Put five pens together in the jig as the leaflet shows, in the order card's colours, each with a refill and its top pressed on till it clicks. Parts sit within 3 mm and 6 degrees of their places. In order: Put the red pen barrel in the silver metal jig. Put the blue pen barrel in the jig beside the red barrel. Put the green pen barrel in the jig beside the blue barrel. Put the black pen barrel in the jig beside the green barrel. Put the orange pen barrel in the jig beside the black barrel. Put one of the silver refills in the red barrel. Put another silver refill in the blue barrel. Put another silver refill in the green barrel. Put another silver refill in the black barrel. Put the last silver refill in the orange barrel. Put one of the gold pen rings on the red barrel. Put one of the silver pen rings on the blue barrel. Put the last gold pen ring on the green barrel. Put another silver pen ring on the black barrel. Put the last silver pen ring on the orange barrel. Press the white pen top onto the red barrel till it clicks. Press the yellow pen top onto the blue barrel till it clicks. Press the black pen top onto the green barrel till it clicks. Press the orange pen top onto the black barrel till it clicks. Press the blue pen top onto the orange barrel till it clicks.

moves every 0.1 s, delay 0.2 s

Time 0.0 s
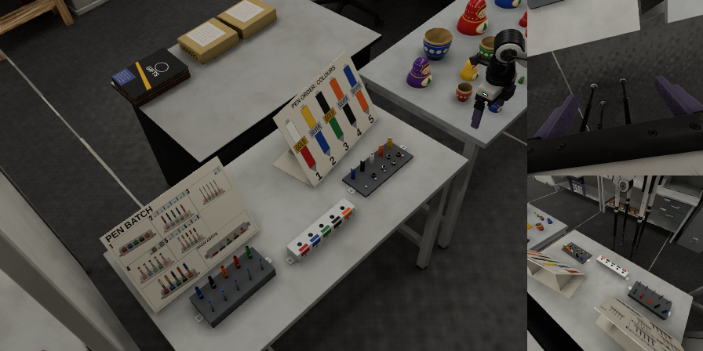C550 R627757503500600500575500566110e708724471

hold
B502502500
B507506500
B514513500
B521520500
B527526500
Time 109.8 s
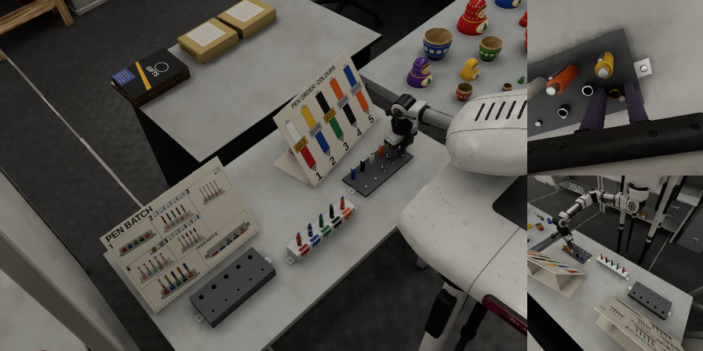C550 R579837542500600500582500557027e638767474

hold
hold
R497495498499500501500
R496486497e501497499
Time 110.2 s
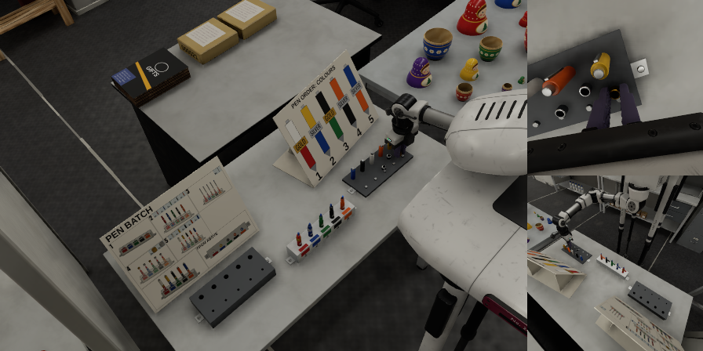C550 R580837543501600501582499557015e638766474

R492475493e502491499
R488467488e503488498
R479466480500501500500e502484500
R471469471e500487501
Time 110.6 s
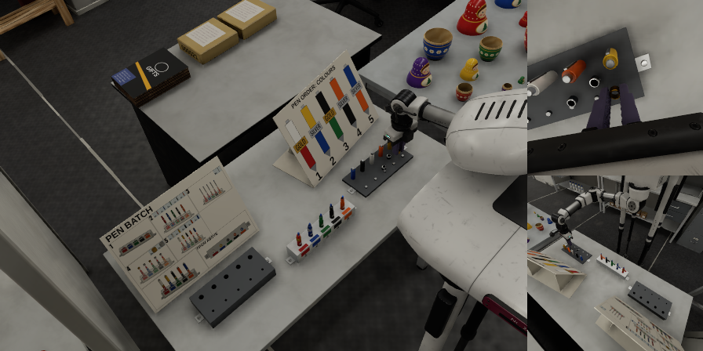C550 R576828540500600500582500557015e638763474

R465476465500501500500e499490502
R462481463500502500500e496490505
R461486462e493493508
R460487462499501500500e489495511
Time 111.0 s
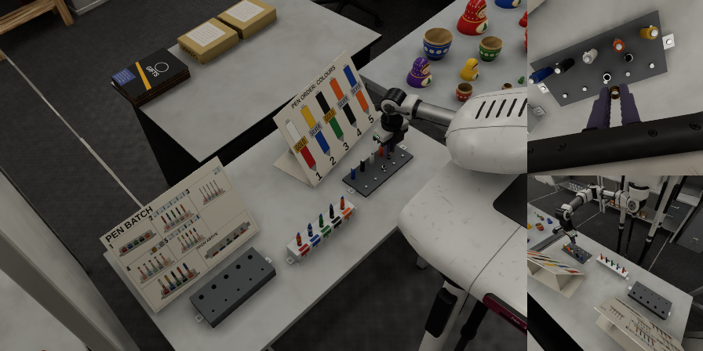C550 R563818526500600501584499555015e638758475

R459488461499502500500e486495514
R459489461e483495516
R460489461500501500500e481496517
R460487461500501501500
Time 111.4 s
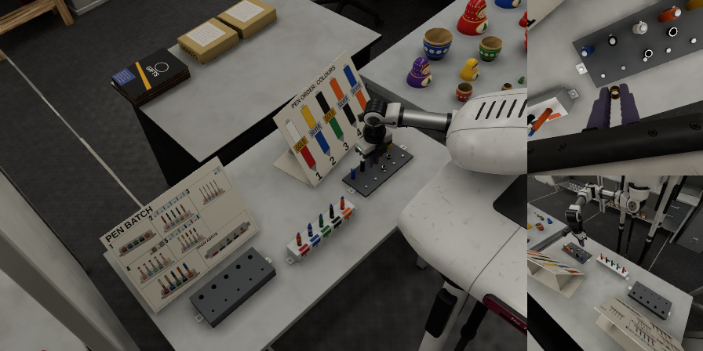C550 R547813509501600500585499553015e632756480

R460488461500502501500
R459489462
R459489462499502500500
R460489461
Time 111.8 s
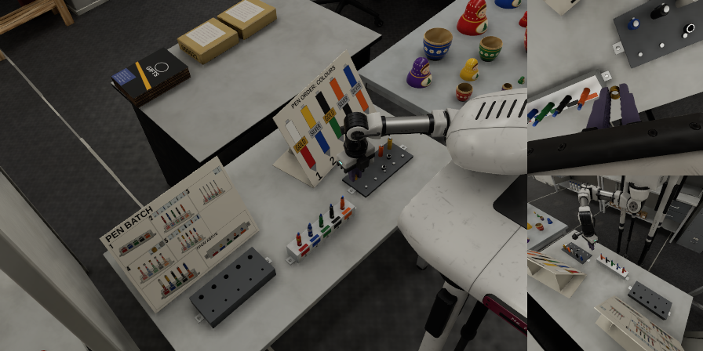C550 R531807493500600501586500551015e621753488

R460490460500501501500
R460494461500501501500
R463499465
R470506471500501500500e459502512
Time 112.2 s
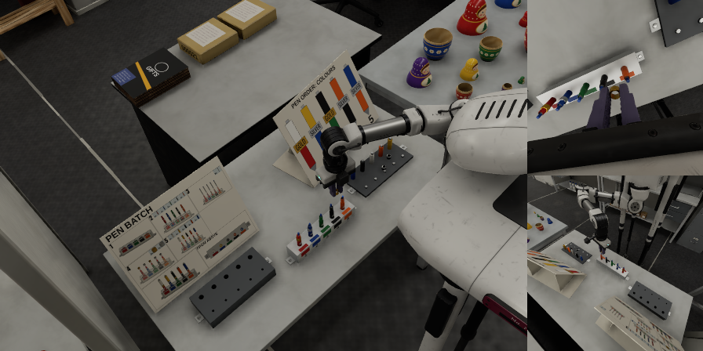C550 R515804476500600500587500549015e603749496

R479511480
R489513490499501501500
R496510496
hold
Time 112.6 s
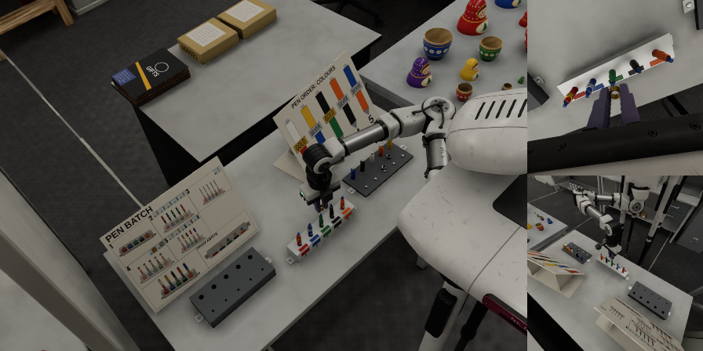C550 R506807467500600500588500548015e590750500

R500501500
hold
hold
hold
R500505500
